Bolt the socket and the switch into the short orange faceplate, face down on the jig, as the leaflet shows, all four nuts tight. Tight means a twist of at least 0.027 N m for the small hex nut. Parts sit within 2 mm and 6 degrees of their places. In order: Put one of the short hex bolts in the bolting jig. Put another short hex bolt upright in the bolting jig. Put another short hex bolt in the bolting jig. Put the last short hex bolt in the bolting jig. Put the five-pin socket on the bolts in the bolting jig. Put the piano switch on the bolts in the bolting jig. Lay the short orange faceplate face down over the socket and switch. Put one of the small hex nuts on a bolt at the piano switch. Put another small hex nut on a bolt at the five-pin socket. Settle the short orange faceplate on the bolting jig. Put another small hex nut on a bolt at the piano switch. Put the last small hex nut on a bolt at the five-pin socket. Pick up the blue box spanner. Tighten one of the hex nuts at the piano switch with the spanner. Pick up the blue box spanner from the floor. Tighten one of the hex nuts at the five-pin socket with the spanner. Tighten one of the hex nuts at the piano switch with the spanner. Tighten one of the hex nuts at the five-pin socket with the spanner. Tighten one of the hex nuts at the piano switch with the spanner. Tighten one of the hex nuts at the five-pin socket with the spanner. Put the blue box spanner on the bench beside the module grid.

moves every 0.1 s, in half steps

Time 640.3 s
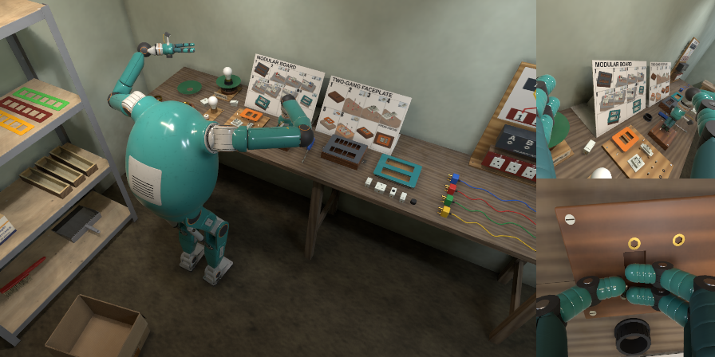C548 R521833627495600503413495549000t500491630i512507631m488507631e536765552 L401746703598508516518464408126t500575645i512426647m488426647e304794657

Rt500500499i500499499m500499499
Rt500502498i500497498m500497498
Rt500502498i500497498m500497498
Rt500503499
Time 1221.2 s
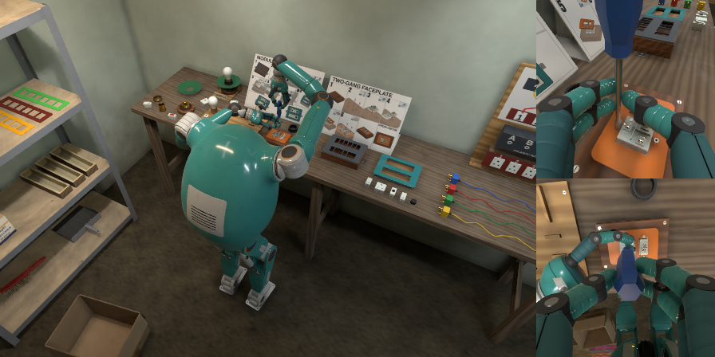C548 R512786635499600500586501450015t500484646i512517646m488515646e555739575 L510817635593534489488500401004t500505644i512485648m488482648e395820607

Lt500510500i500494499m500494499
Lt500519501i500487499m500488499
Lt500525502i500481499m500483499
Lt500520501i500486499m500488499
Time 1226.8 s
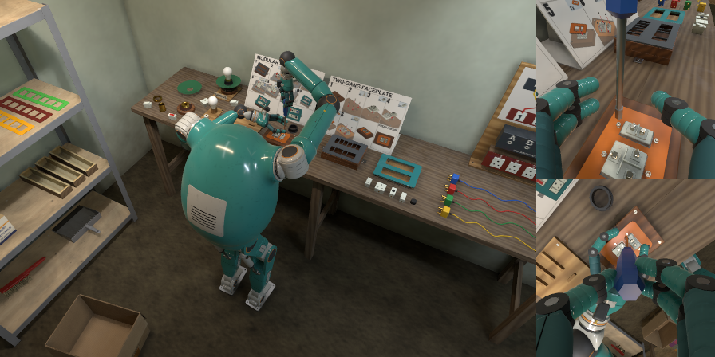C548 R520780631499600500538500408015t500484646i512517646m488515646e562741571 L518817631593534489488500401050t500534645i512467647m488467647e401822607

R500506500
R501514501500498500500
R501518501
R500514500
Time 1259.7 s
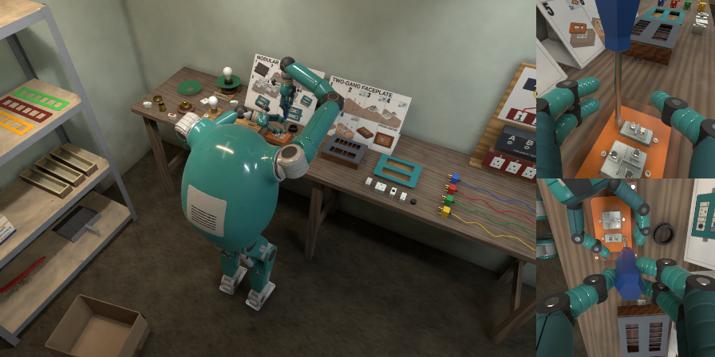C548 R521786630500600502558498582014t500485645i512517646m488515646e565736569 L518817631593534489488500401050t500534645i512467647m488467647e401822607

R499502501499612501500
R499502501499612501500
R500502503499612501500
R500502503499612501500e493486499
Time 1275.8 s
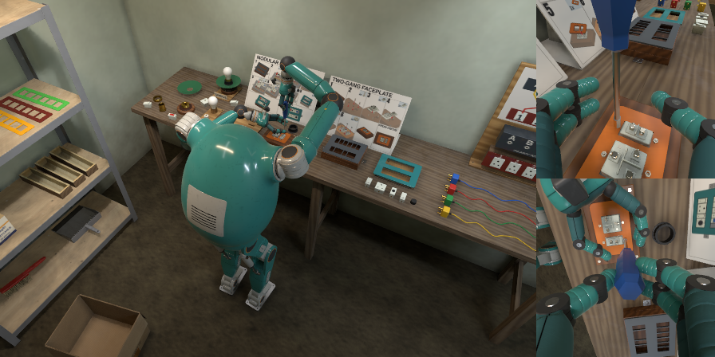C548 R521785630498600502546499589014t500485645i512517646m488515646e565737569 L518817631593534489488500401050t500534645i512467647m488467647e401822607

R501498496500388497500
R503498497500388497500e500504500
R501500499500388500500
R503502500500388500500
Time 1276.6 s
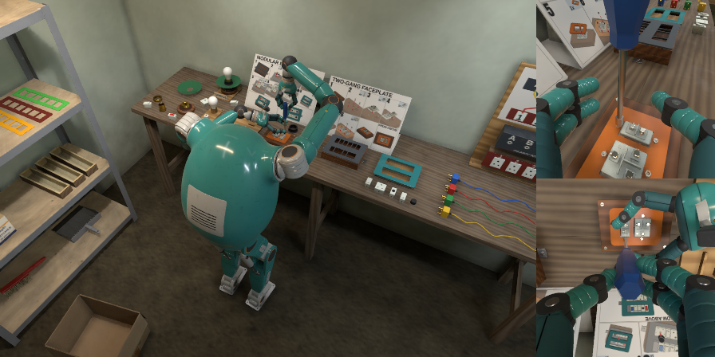C548 R522785630497600500406497534014t500485645i512517646m488515646e565740569 L518817631593534489488500401050t500534645i512467647m488467647e401822607

R504500501501388499500
R503500503501388499500e496500504
R502500504501388499500
R500498503501388499500
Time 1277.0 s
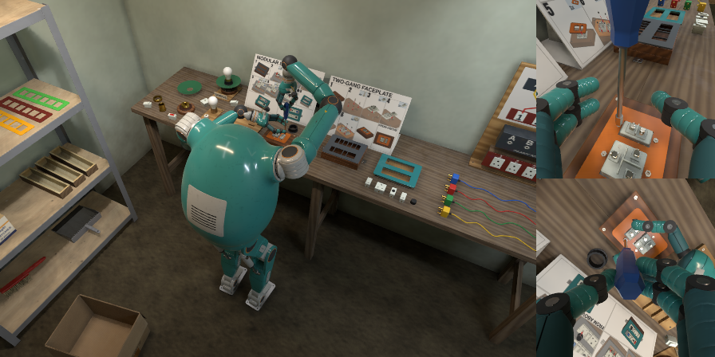C548 R522785630498600498412497453014t500485645i512517646m488515646e564742570 L518817631593534489488500401050t500534645i512467647m488467647e401822607

R500500503501386499500
R500500503501386499500e494500503
R500500503501388499500
R497498503501388499500
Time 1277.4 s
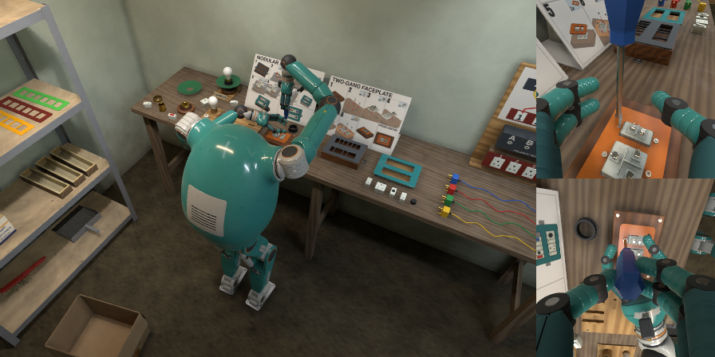C548 R522785631499600498477498403014t500485645i512517646m488515646e563742571 L518817631593534489488500401050t500534645i512467647m488467647e401822607

R497502503501388499500
R497500503501396499500e499498499
R497500500501434499500
hold
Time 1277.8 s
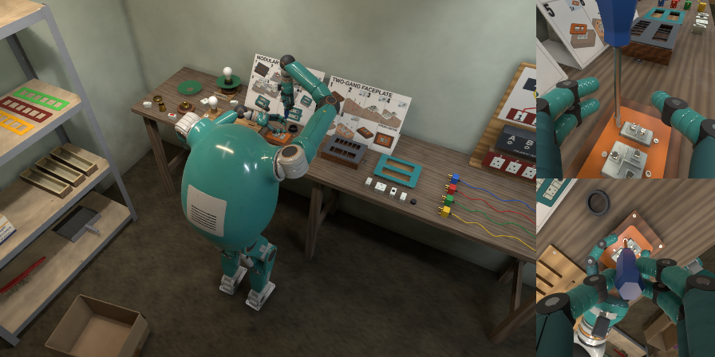C548 R522785631500600499537499407014t500485645i512517646m488515646e563742571 L518817631593534489488500401050t500534645i512467647m488467647e401822607

hold
hold
R501502499500500500500
R500504497500498500500
R500506500
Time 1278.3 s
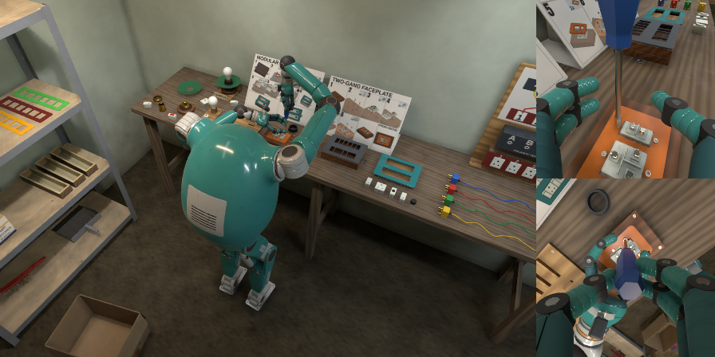C548 R522786631500600499538499407014t500485645i512517646m488515646e563743571 L518817631593534489488500401050t500534645i512467647m488467647e401822607

R500504500499506501500
R500502500499546501500
R501502499499588501500
R501502499499608501500
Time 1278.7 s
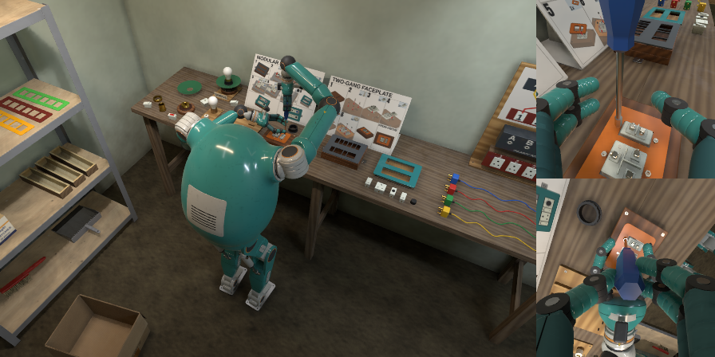C548 R522786631499600499495499400014t500485645i512517646m488515646e563743571 L518817631593534489488500401050t500534645i512467647m488467647e401822607

R501502499499612501500e503494497
R501502499499612501500
R503502500499612501500
R501502499499614501500
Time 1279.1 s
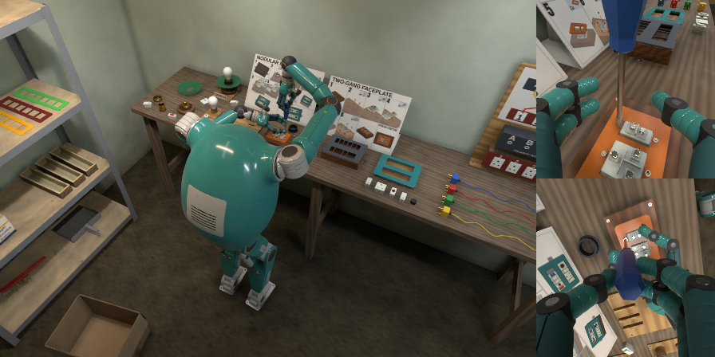C548 R522786631498600498429497430014t500485645i512517646m488515646e564743571 L518817631593534489488500401050t500534645i512467647m488467647e401822607

R501502499499614501500e507494496
R501502499499612501500
R499502499499612501500
R499502499499612501500
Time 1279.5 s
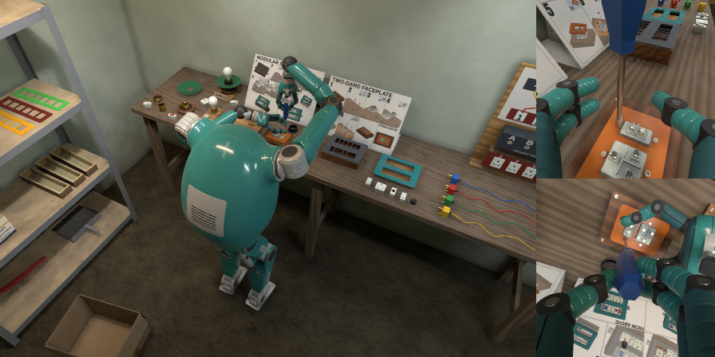C548 R522786630497600499400497507014t500485645i512517646m488515646e565742570 L518817631593534489488500401050t500534645i512467647m488467647e401822607

R499502499499612501500e504492496
R499502499499614501500
R499500499499612501500
R500502500499612501500
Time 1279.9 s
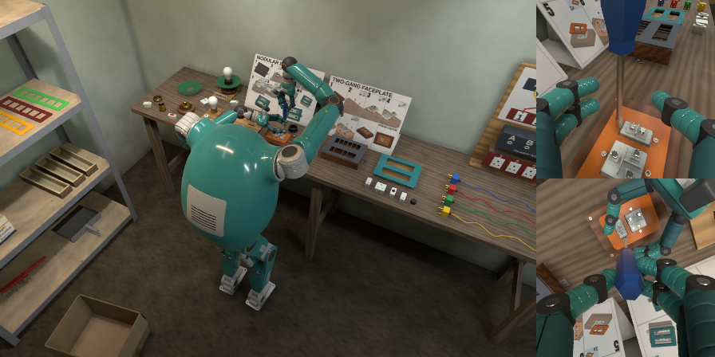C548 R522786630497600501448497585014t500485645i512517646m488515646e566741569 L518817631593534489488500401050t500534645i512467647m488467647e401822607

R499502501499612501500e501488499
R497502500499612501500
R497500500500612500500
R499500501500614500500
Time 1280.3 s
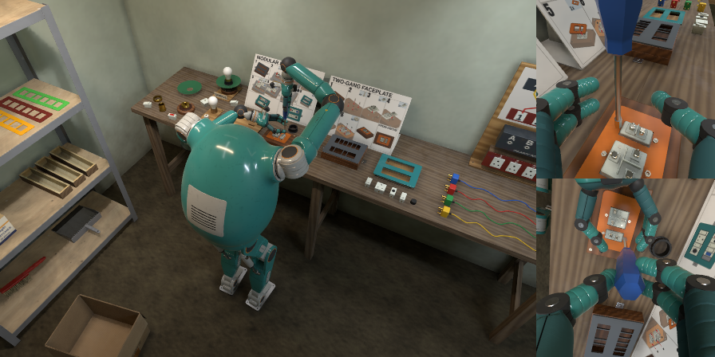C548 R521786630498600502529498596014t500485645i512517646m488515646e566739569 L518817631593534489488500401050t500534645i512467647m488467647e401822607

R500502503499614501500e496488499
R500502503499612501500
R499502501499612501500
R499502501499612501500
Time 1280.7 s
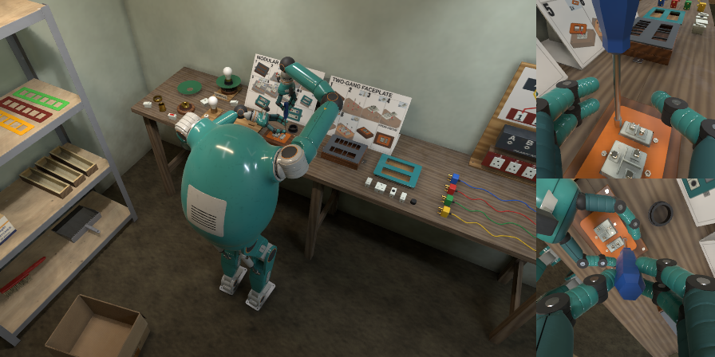C548 R521786631500600502591499541014t500485645i512517646m488515646e565737569 L518817631593534489488500401050t500534645i512467647m488467647e401822607

R500500503499612501500i500486494m500496499e494488500
R501502501499614501500
R501502501499604501500
R501500501500564500500
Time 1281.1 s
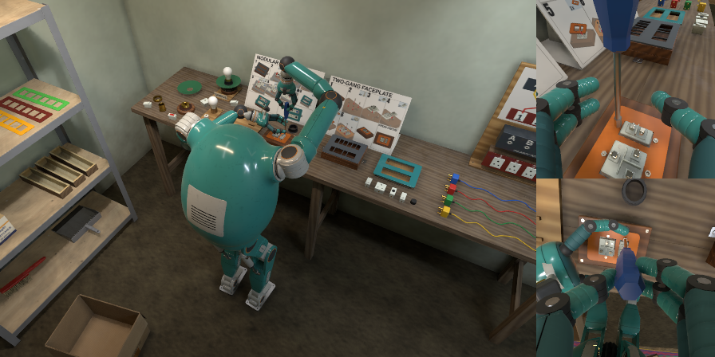C548 R521786631500600500594500466014t500485645i512517646m488515646e564735569 L518817631593534489488500401050t500534645i512467647m488467647e401822607

R500500500500524500500
R500502500
hold
hold
R500496500
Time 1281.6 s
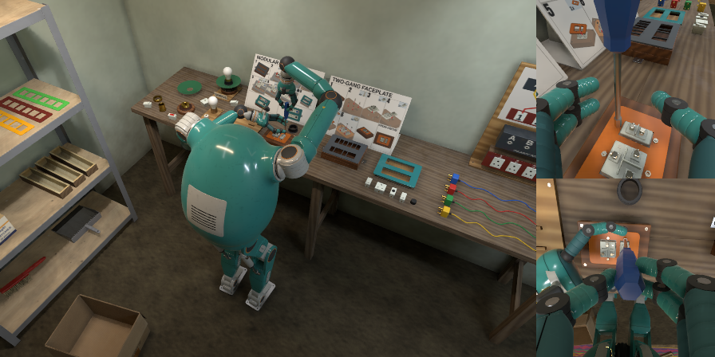C548 R521786631500600500592500461014t500485645i512517646m488515646e563735569 L518817631593534489488500401050t500534645i512467647m488467647e401822607

R500492500500494500500
R500494500501456499500
R499498499501412499500e501500499
R499500499501392499500
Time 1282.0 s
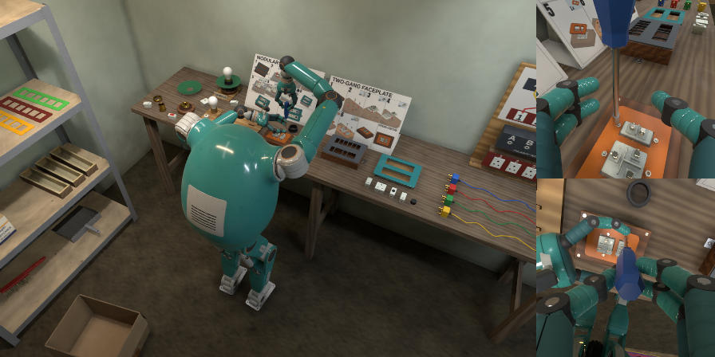C548 R521785631501600501600500494014t500485645i512517646m488515646e564735569 L518817631593534489488500401050t500534645i512467647m488467647e401822607

R499498499501388499500
R500500497500388497500
R500500497501388499500
R500500497500388500500e506504497
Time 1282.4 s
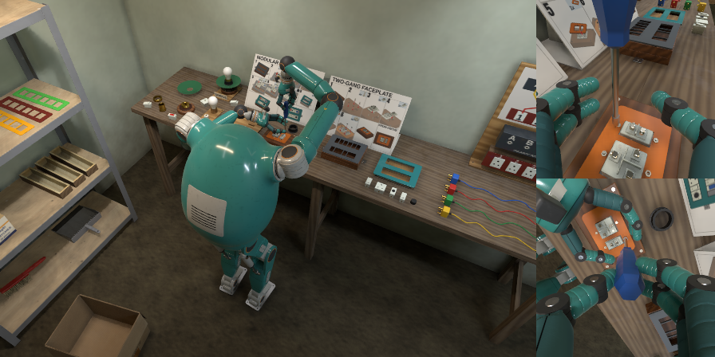C548 R521785630500600502578499562014t500485645i512517646m488515646e565737569 L518817631593534489488500401050t500534645i512467647m488467647e401822607

R501500499501386499500
R501498499501386499500
R501500499501388499500
R503500500501388499500
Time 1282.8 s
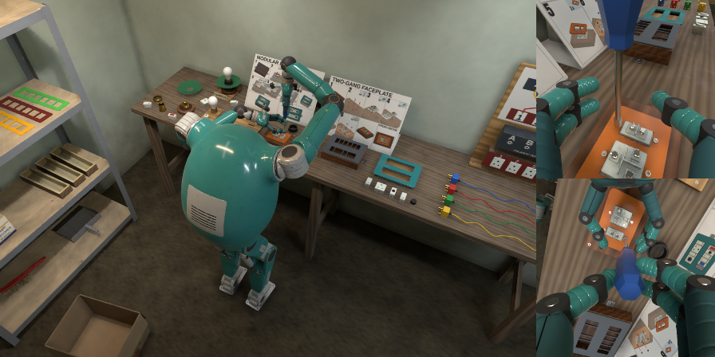C548 R521785630498600502495498600014t500485645i512517646m488515646e566739569 L518817631593534489488500401050t500534645i512467647m488467647e401822607

R503500500501388499500e500504503
R503500500500388497500
R501500501500388497500
R501500501501386499500
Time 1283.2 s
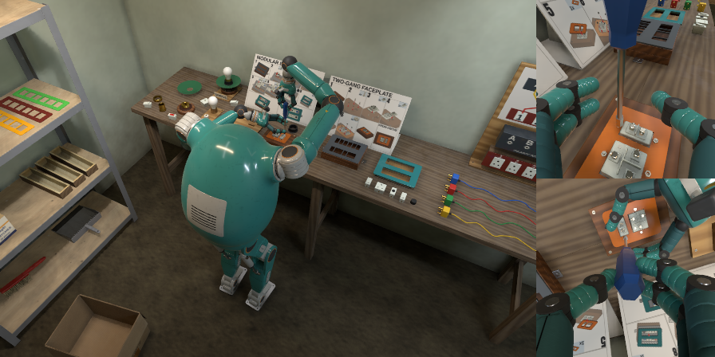C548 R522785630497600501422497562014t500485645i512517646m488515646e565741569 L518817631593534489488500401050t500534645i512467647m488467647e401822607

R501500501501386499500e499502501
R501500501501388499500
R501498501501388499500
R501500501501388499500
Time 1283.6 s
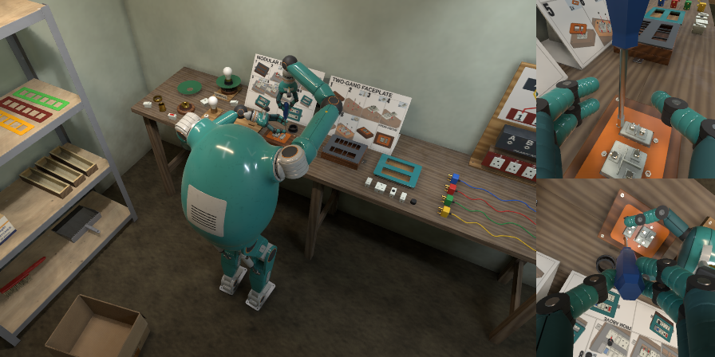C548 R522785630497600499402497482014t500485645i512517646m488515646e565742570 L518817631593534489488500401050t500534645i512467647m488467647e401822607

R500500503501388499500e493500504
R499500501501388499500
R499500501501386499500
R499502501501386499500
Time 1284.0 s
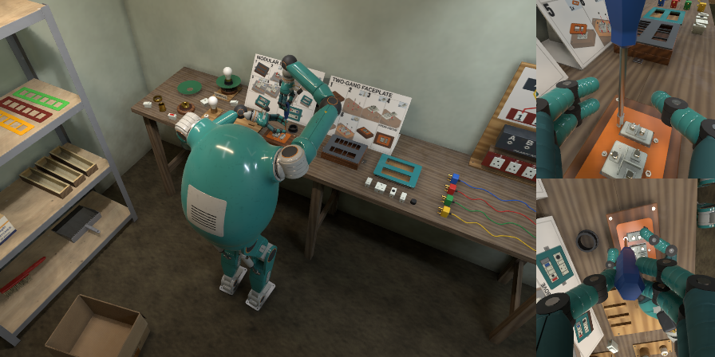C548 R522785631498600498448498415014t500485645i512517646m488515646e564743571 L518817631593534489488500401050t500534645i512467647m488467647e401822607

R499500501501388499500e494498503
R499498501501388499500
R499498501501396499500
R499502501501436499500
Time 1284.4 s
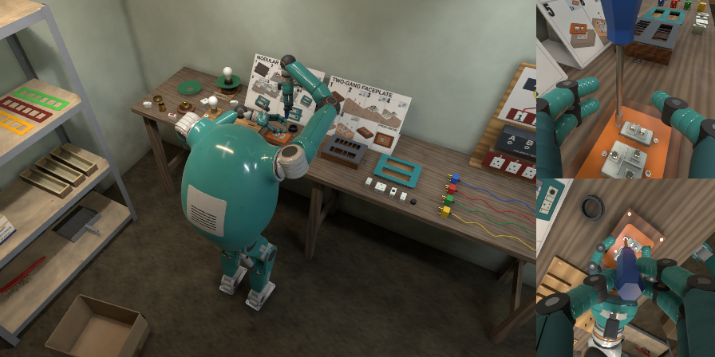C548 R522785631500600499527499404014t500485645i512517646m488515646e563743571 L518817631593534489488500401050t500534645i512467647m488467647e401822607

R499500501501476499500
hold
hold
R497500497499500501500
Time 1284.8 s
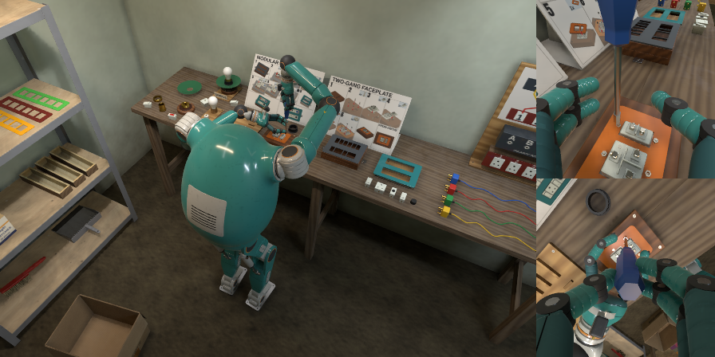C548 R522785631500600499537499407014t500485645i512517646m488515646e563743572 L518817631593534489488500401050t500534645i512467647m488467647e401822607

R496500496
hold
hold
R500500500
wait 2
R499502501
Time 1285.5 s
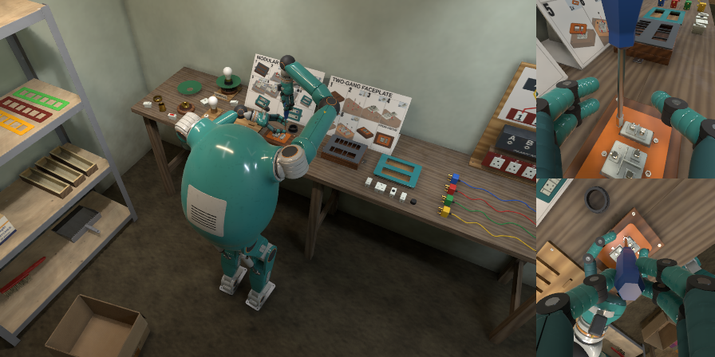C548 R521785631500600499537499407014t500485645i512517646m488515646e563743572 L518817631593534489488500401050t500534645i512467647m488467647e401822607

R499504501501500501500
R500506500
R500504500500506500500
R500502500500540500500
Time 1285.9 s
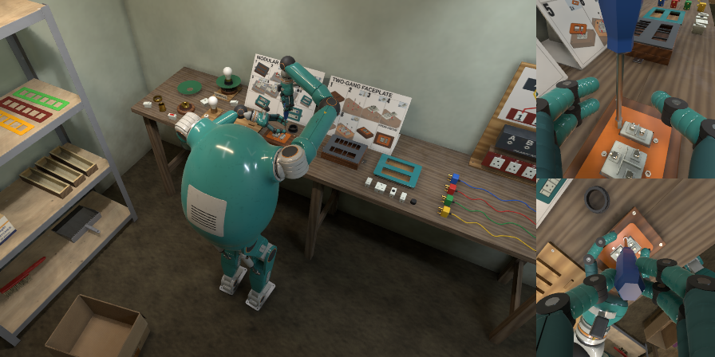C548 R521786631499600499532499405014t500485645i512517646m488515646e563744571 L518817631593534489488500401050t500534645i512467647m488467647e401822607

R501502501500576500500e501494499
R501502501499594501500
R501502501499600501500
R503502500499600501500
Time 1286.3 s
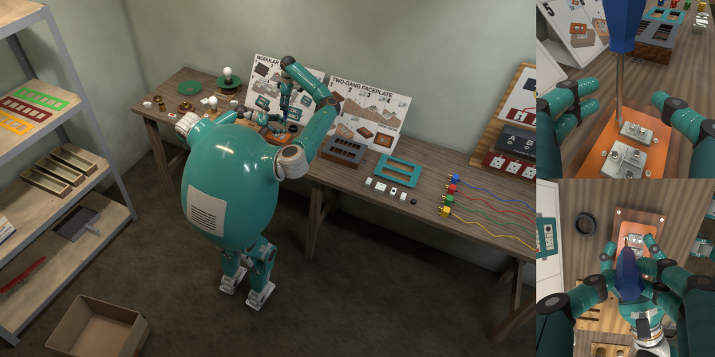C548 R521786631499600499472499404014t500485645i512517646m488515646e563744571 L518817631593534489488500401050t500534645i512467647m488467647e401822607

R503502500499592501500e504496498
R501502499499558501500
R500502500
hold
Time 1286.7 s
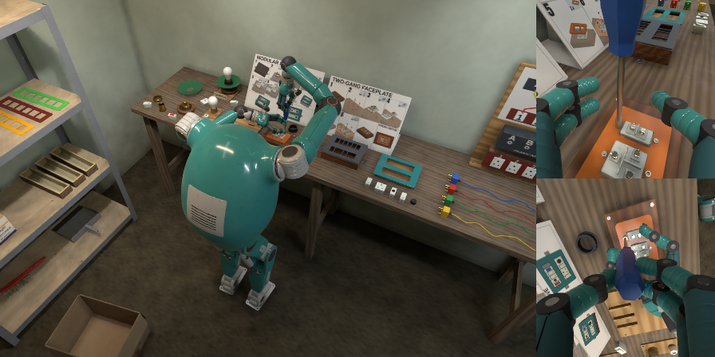C548 R521786631498600499433498425014t500485645i512517646m488515646e564743571 L518817631593534489488500401050t500534645i512467647m488467647e401822607

hold
Lt500496500i500504500m500505500
Lt500495500i500505500
Lt500495500i500505500m500505500
Lt500495500i500505500m500506500
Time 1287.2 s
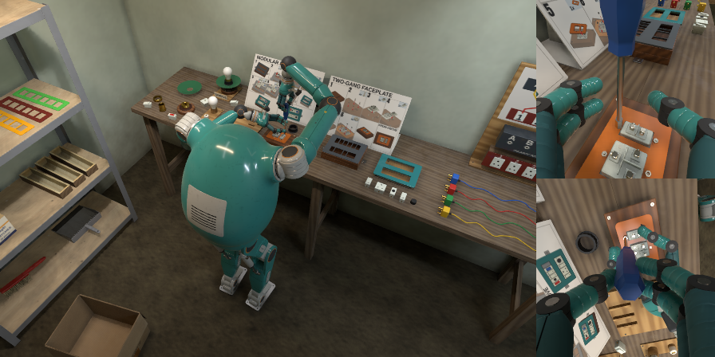C548 R521786631498600499434498425014t500485645i512517646m488515646e564743571 L518817631593534489488500401043t500530645i512470647m488470647e401822607

Lt500495500i500505500m500506500
Rt500512495i500487496 Lt500495500i500505500m500506500
Lt500495500i500505500m500506500
Lt500495500i500505500m500506500
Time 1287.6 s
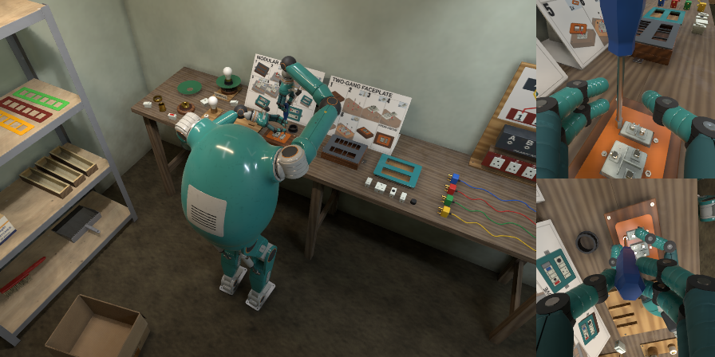C548 R521786631498600499434498425014t500485645i512518646m488515646e564743571 L518817631593534489488500401030t500524645i512476647m488477647e401822607

Lt500495500i500505500m500506500
Lt500495500i500505500m500506500
Lt500495500i500505500m500506500
Lt500495500i500505500m500506500
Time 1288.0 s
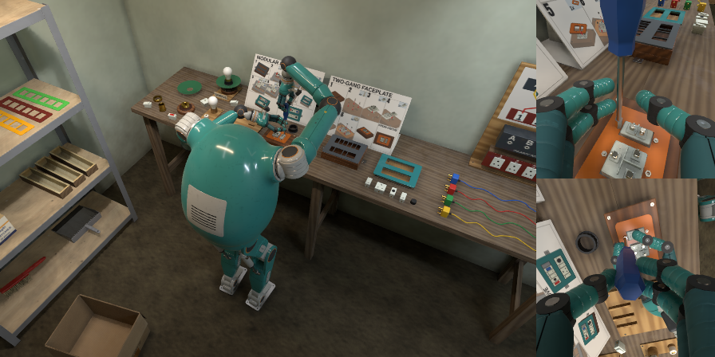C548 R521786631498600499434498425014t500485645i512518646m488515646e564743571 L518817631593534489488500401018t500518645i512482647m488484647e401822607

Lt500495500i500505500m500506500
Lt500495500i500505500m500501499
Lt500495500i500505500m500500499
Lt500495500i500505500
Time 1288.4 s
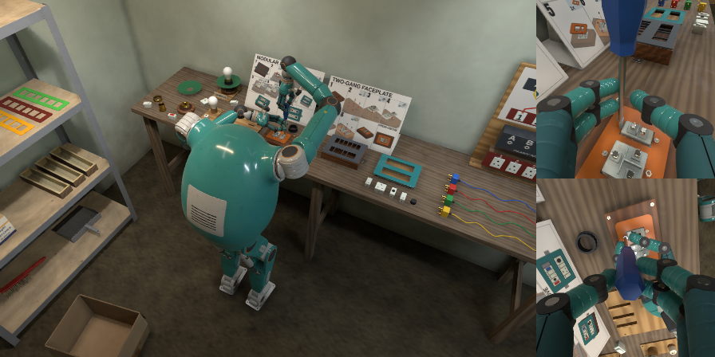C548 R521786631498600499434498425014t500485645i512518646m488515646e564743571 L518817631593534489488500401008t500512645i512487647m488486647e401822607

Lt500495500i500500499
Lt500495500i500500499
Lt500499499i500503498m500502499
Lt500497498i500507498m500505498
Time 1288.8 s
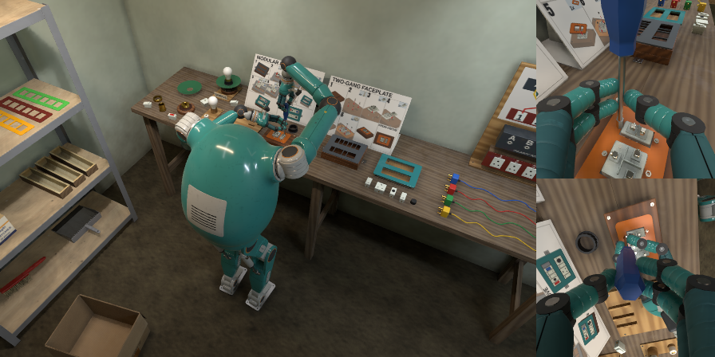C548 R521786631498600499434498425014t500485645i512518646m488515646e564743571 L518817631593534489488500401004t500507645i512487647m488485647e401822607

Lt500497497i500508498m500506498
hold
Lm500504499
Lt500497499
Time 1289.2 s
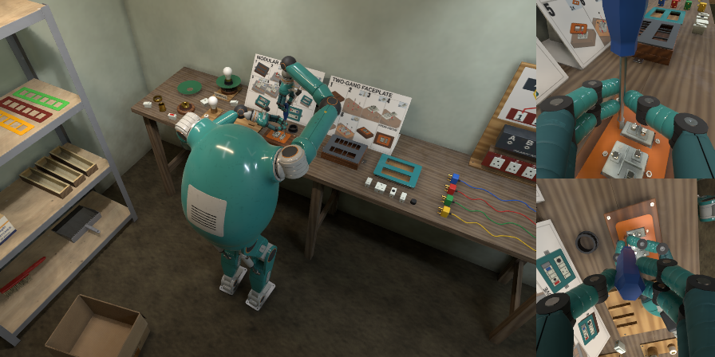C548 R521786631498600499434498425014t500485645i512518646m488515646e564743571 L518817631593534489488500401001t500507644i512489647m488487646e401822607

hold
hold
L498500496
L498500493
hold
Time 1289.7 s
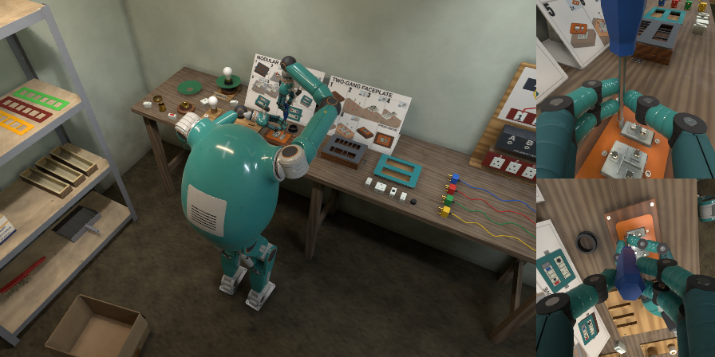C548 R521786631498600499434498425014t500485645i512518646m488515646e564743571 L518817631593534489489500401001t500506644i512488647m488487646e400822607

hold
R503502500500538500500
R503504500500570500500
R500504500500552500500 Li500507497m500505498
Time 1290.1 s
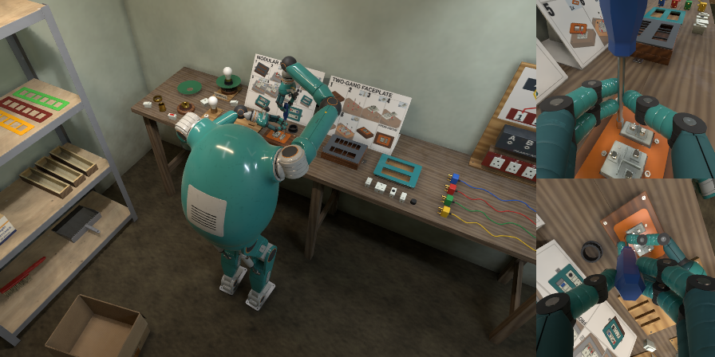C548 R522787631498600499414498449014t500485645i512518646m488515646e564743571 L518817631593535489489500401001t500506644i512488647m488486647e400822607

hold
Lt500499499
hold
R500502500500506500500 Lt500499500
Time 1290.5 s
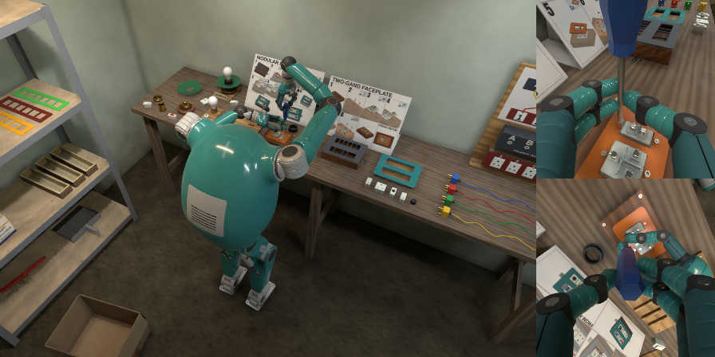C548 R521787631498600499412498452014t500485645i512518646m488515646e564743571 L518817631593535489489500401001t500506643i512488647m488486647e401822607

R501502499500538500500
R501502499500564500500e504494496
R503502500500548500500
R500502500 Lm500506498
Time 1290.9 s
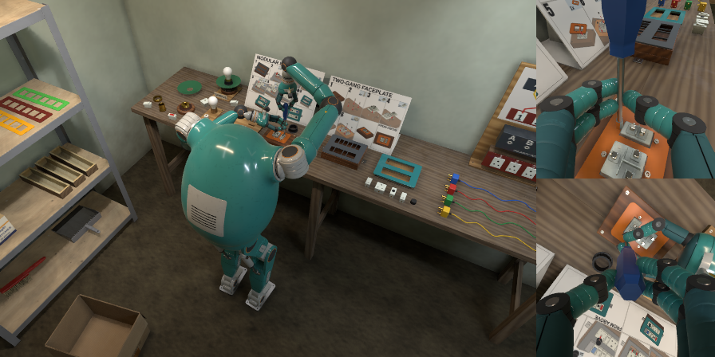C548 R522786631498600500402498482014t500485645i512518646m488515646e565742570 L518817631593535489489500401001t500506644i512488647m488486647e401822607

hold
hold
hold
hold
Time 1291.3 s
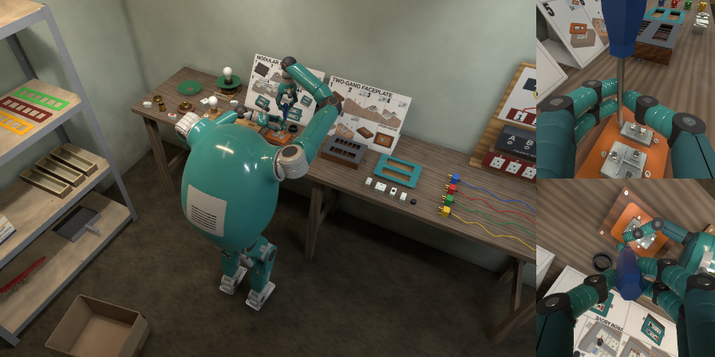C548 R522787631497600500401497483014t500485645i512518646m488515646e565743570 L518817631593534489489500401001t500505644i512488647m488486647e401822607

Li500508497
hold
hold
R500502500500538500500
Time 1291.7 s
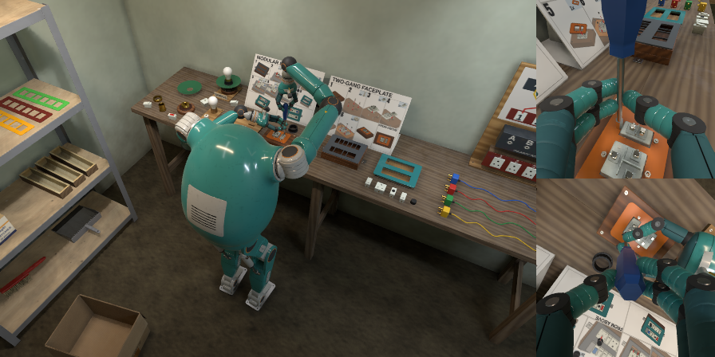C548 R522787631497600500401497487014t500486645i512518646m488515646e565743570 L518817631593534489489500401001t500505644i512488647m488486647e401822607

R501502499499568501500
R501502499499550501500 Lm500507497
R500504500500518500500 Lt500500499
R500502500 Lt500501500i500507497
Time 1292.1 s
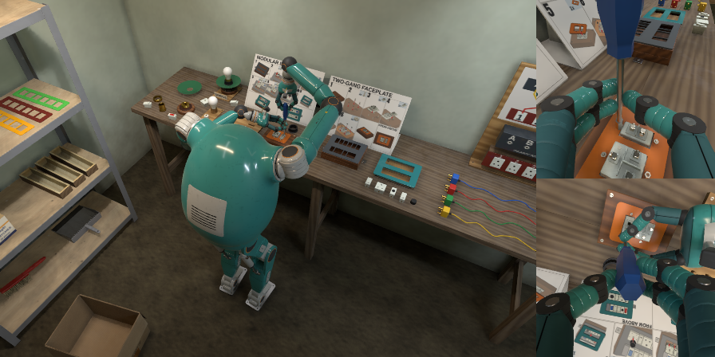C548 R522787631497600500401497517014t500486645i512518646m488515646e565743570 L519817631593534489489500401001t500506644i512489647m488486647e401822607

hold
R501502499500506500500
R501502499500538500500 Lt500497499i500506498m500506498
R500502500500564500500e501494499
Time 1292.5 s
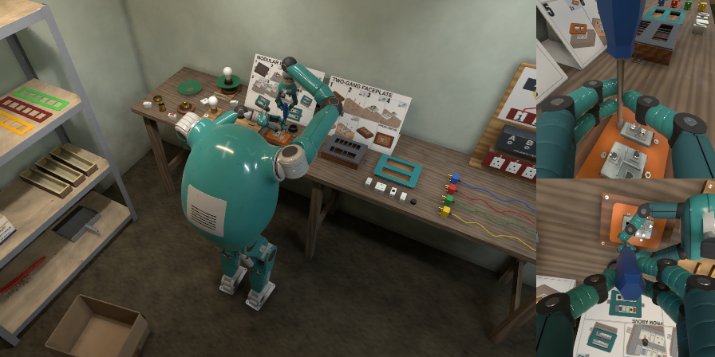C548 R522787631497600501406497535014t500486645i512518646m488515646e565743570 L519817631593534489489500401001t500505644i512489647m488485647e401822607

R500504500500548500500
hold
Lt500499499
hold
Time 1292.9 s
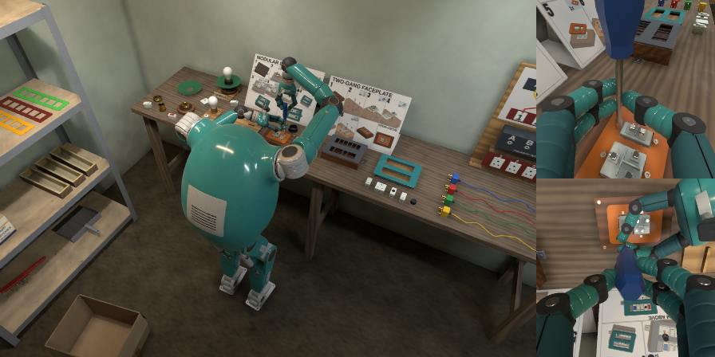C548 R522787631497600501412497548014t500486645i512518646m488515646e565742570 L519817631593534489488500401001t500505643i512489647m488485647e401822607

R503502500499506499500
R501502499497538500500 Lt500499500
R500502500499564501500
R500502500500548500500
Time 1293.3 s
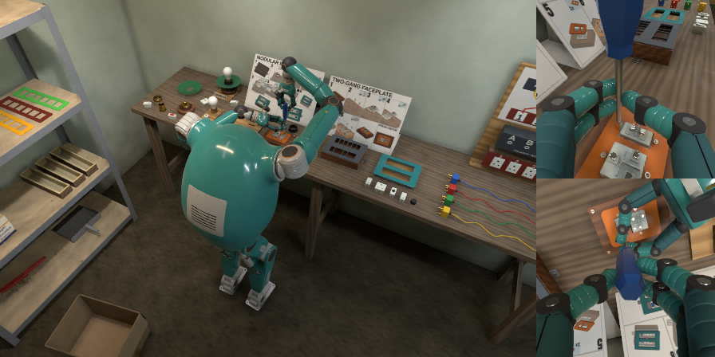C548 R522787631497600501431497572014t500486645i512518646m488515646e565742570 L519817631593534489488500401001t500505643i512489647m488485647e401822607

R501502499500518500500 Lm500508497
hold
hold
Rt500511496i500486495
Li500506497
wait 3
Lt500501500
hold
hold
Lt500498500m500506498
hold
Lt500498499
